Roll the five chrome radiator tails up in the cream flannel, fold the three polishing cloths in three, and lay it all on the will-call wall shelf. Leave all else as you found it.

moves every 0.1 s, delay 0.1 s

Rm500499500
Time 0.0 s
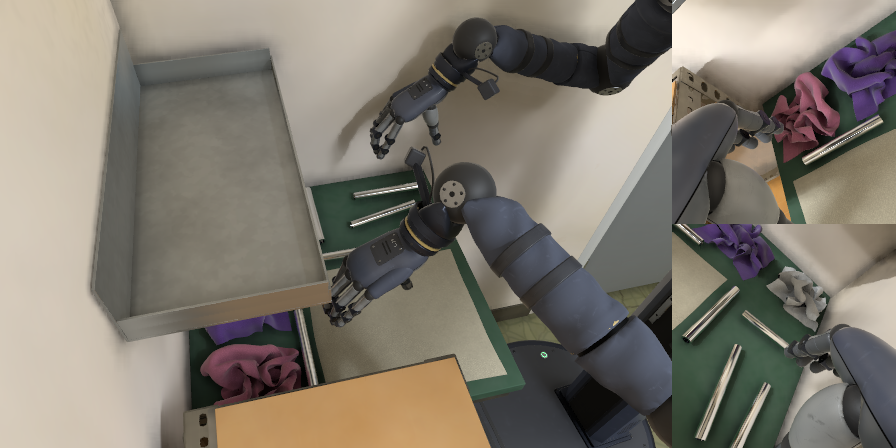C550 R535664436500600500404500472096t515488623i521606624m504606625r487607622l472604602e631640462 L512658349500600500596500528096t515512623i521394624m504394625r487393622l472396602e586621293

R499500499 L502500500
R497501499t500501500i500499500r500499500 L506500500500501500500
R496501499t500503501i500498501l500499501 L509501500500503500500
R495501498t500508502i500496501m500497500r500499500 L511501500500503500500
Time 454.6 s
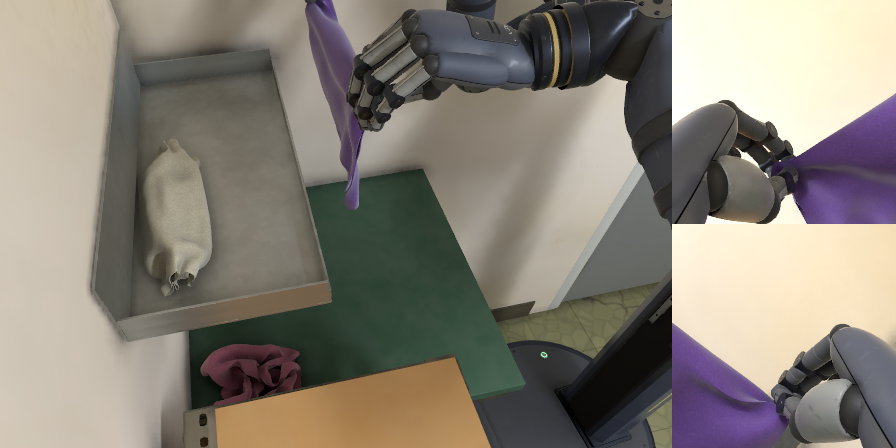C550 R495572398437575478429434476000t516554619i517559626m503553624r487550622l472552609e560624443 L507572345433574499574567502000t518450619i523438626m505445624r488447622l472445609e577577271

hold
hold
hold
hold
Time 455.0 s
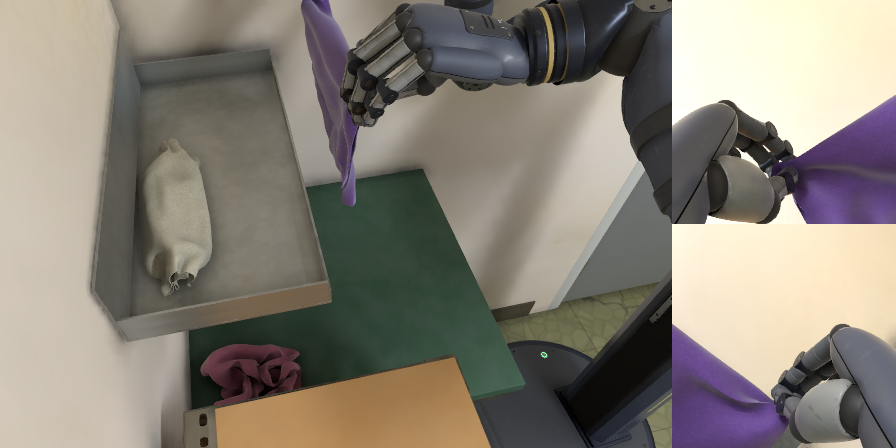C550 R494571398437575478430433476000t516554619i517559626m503553624r487550622l472552609e560624443 L507571345433574499574567501000t518450619i523438626m505445624r488447622l472445609e577576270

hold
hold
hold
hold
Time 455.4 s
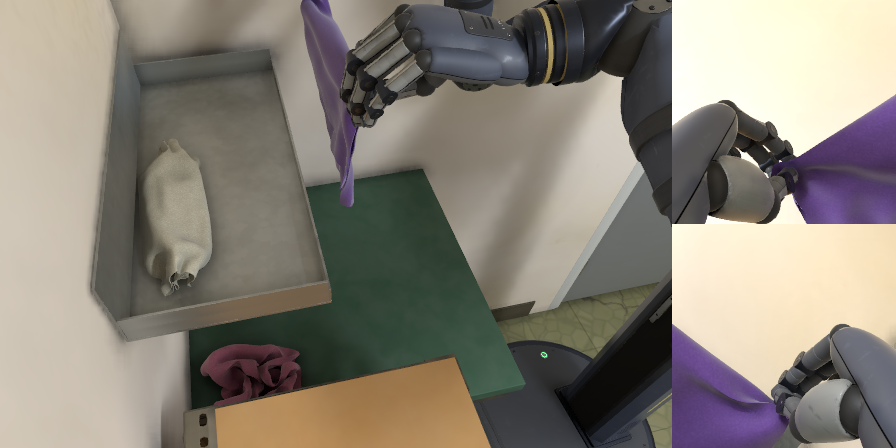C550 R494571398437575478430433476000t516554619i517559626m503553624r487550622l472552609e560624443 L507571345433574499574567501000t518450619i523438626m505445624r488447622l472445609e577576270

hold
hold
hold
hold
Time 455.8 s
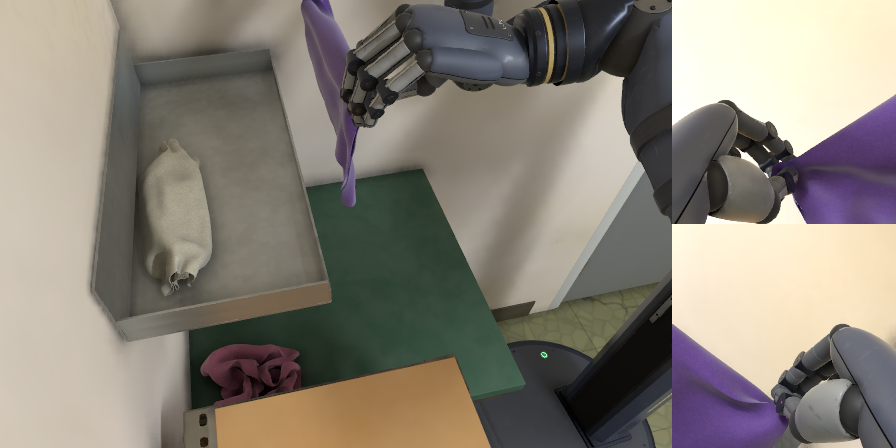C550 R494571398437575478430433476000t516554619i517559626m503553624r487550622l472552609e560624443 L507571345433574499574567502000t518450619i523438626m505445624r488447622l472445609e577576270

Re498504490
Re497508477
Re497509471
Re498507471
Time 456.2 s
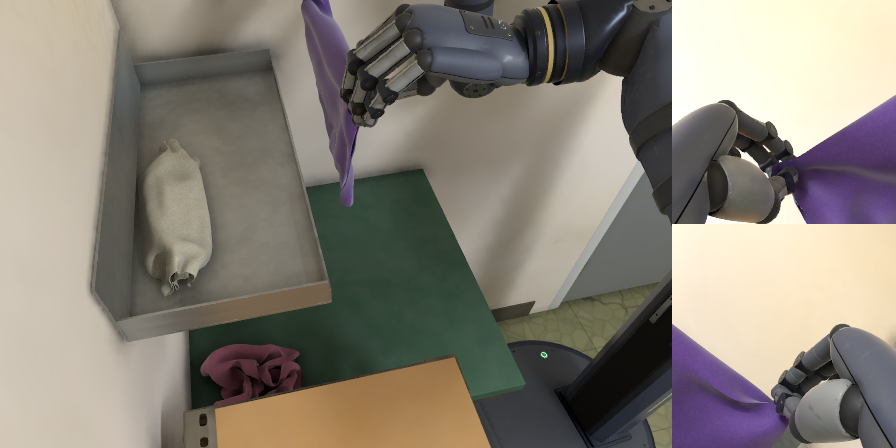C550 R494571398437575478430433476000t516554619i517559626m503553624r487550622l472552609e560625438 L507571345433574499574567501000t518450619i523438626m505445624r488447622l472445609e577576271

Re499504480
hold
hold
hold
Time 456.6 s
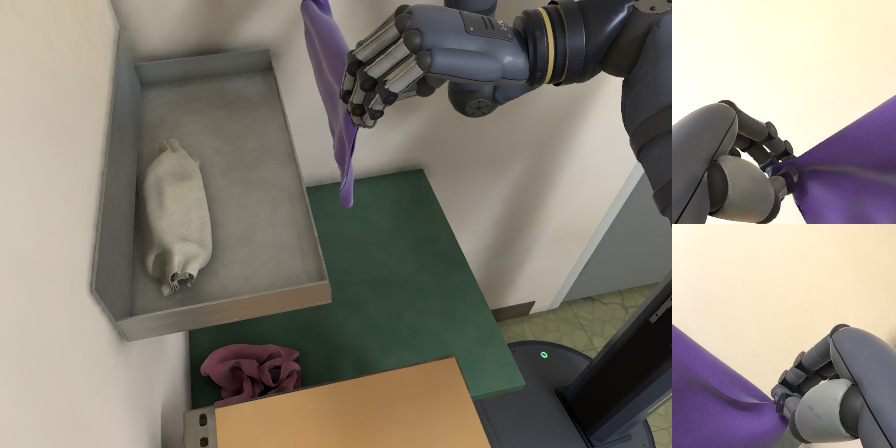C550 R494571397437575478430433476000t516554619i517559626m503553624r487550622l472552609e559627430 L507571345433574499574567502000t518450619i523438626m505445624r488447622l472445609e577576271

hold
hold
hold
R497499499 L498499499
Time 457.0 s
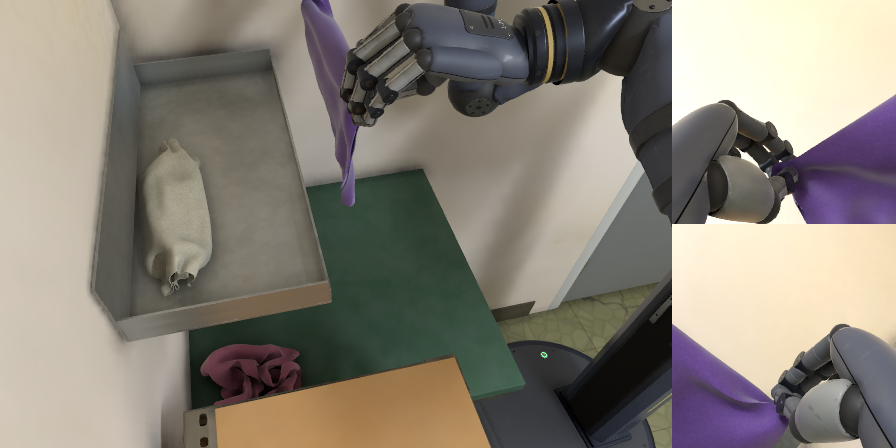C550 R494571398437575478430433476000t516554619i517559626m503553624r487550622l472552609e559627430 L507571345433574499574567502000t518450619i523438626m505445624r488447622l472445609e577576271

R494499499 L494498498500500499500
R491498498501500499500 L490498498500500498500
R488498497501500498500 L488498497500500498500
R484497496501500497500 L485497496500500498500
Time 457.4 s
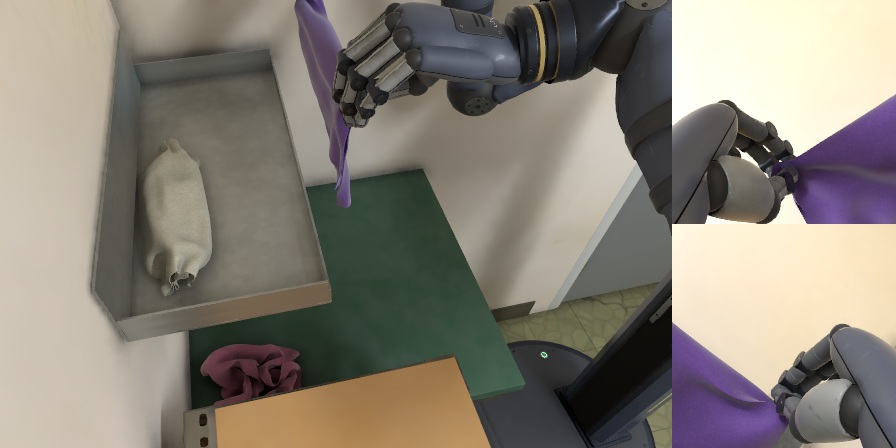C550 R492571397438575479429434475000t516554619i517559626m503553624r487550622l472552609e558626430 L504571344434575498575566502000t518450619i523438626m505445624r488447622l472445609e577575271

R482497495501500497500 L482497496500500498500
R481497496501500498500 L481497496500500497500
R480497496501500498500 L480497495500500497500e498492503
R480497496501500497500 L480497495501500497500
